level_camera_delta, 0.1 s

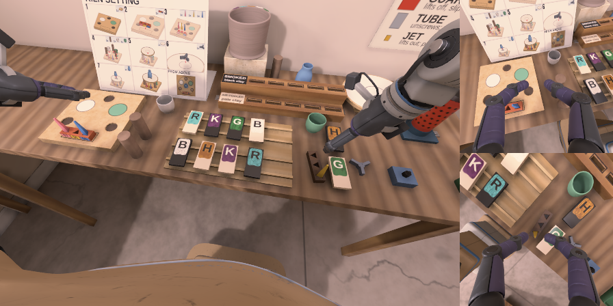R 237 345 259, -13 97 21, 86 1 51, 26, tips 0 -21 146, 0 21 147. L -358 288 369, 26 67 70, 94 0 -35, 25, tips 0 21 146, 0 -21 146. Base. Camera 480, 0 83 56, 100 0 0

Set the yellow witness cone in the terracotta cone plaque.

R500500500500500500499t500499500i500500500 L500500500500500500501t500500500i500500500 B499491494
